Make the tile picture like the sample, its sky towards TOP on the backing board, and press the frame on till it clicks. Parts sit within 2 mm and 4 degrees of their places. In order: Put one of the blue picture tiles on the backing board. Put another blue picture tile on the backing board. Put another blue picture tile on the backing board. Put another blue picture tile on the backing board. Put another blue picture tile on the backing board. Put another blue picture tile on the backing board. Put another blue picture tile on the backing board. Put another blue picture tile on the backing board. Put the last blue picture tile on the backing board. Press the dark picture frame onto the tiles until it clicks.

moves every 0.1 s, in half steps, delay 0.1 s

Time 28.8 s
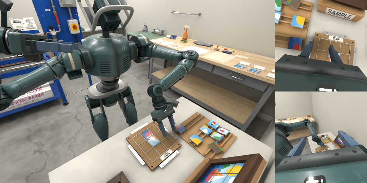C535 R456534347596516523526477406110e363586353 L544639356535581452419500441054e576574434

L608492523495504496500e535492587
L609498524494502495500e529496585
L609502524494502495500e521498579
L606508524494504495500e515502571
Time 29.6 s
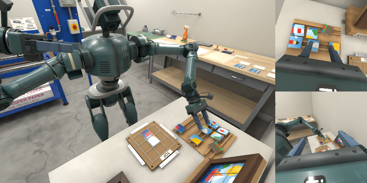C535 R456534347596516523526477406110e363586353 L590640367537574444417499445054e586573466

L517520504
L506512502
hold
hold
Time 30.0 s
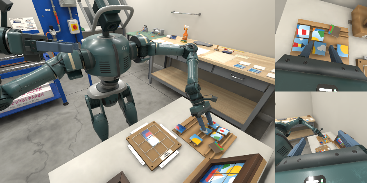C535 R456534347596516523526477406110e363586353 L596644368537574444417500445054e586575468

hold
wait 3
L500508500502500501500
L500518500504498501500
L500520500
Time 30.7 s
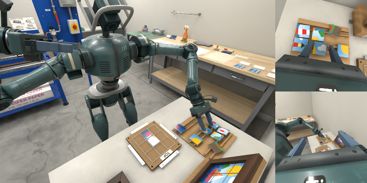C535 R456534347596516523526477406110e363586353 L596645368537575445417500445054e586575467

L500516500
L502514501
L500510500
hold
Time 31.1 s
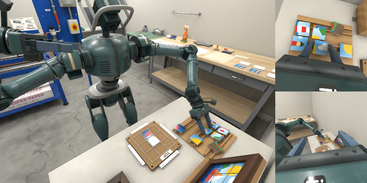C535 R456534347596516523526477406110e363586353 L596649368537575446417500444054e586577466

hold
L500500500500500500491
hold
hold
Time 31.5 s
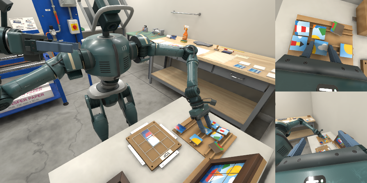C535 R456534347596516523526477406110e363586353 L596649368537575446417500444048e586577466

hold
hold
L500500500500500500497
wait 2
L496490499
L488478496
L469468488e500482487
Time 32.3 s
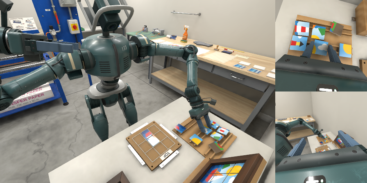C535 R456534347596516523526477406110e363586353 L595648368537575446417500444047e586577466

L445464476500498500500
L418468465
L399474459498498499500
L390484458498498499500e480498420
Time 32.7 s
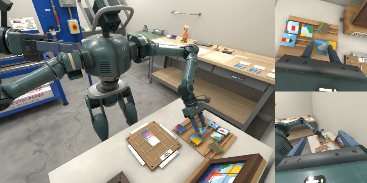C535 R456534347596516523526477406110e363586353 L581641362538575446418500443047e585574460

L389490456500496500500e474498412
L390496455498494499500e465508407
L389504456497494500500e454514404
L390510455
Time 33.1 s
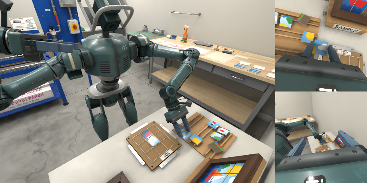C535 R456534347596516523526477406110e363586353 L556639352540574446420500440047e579575441

L393516457
L408522464
L429528471
L455528482
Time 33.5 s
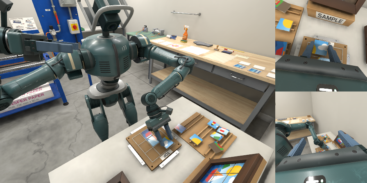C535 R456534347596516523526477406110e363586353 L535643343540574447420500440047e567580422

L481522492e479508481
L494512498e494502495
Le498502499
hold
